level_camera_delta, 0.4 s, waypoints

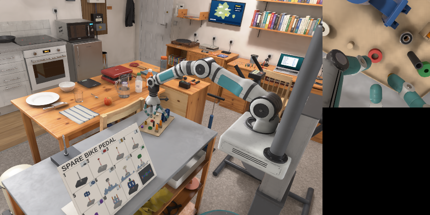R -10 794 1364, 0 100 0, -70 0 -72, 33, tips 0 -24 147, 112 -37 129, 14 20 147, -15 19 146, -113 -36 129. Base. Camera 1721, 3 47 88, 100 -7 0

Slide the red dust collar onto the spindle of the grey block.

R504550502500504499501t500500500i500500500m501501500r500500500l500500500 B500500500
